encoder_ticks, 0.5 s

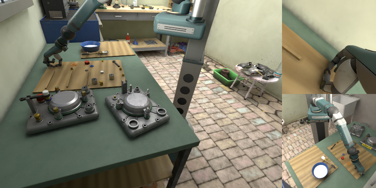R joints -29 83 52 6 0, 697 377 805, 4 2 -100, 87 49 4, 6, tips 18 31 106, 18 61 108, 7 43 72. Torso joints 747. Base. Camera -83 996 1251, 25 -77 -59, -94 -35 6
1713,2996,2638,2111,2049,6,18,31,106,18,61,108,7,43,72,747,0,0,2048

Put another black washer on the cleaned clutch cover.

1714,2953,2678,2112,2049,0,18,34,105,19,56,106,7,44,66,747,0,0,2048
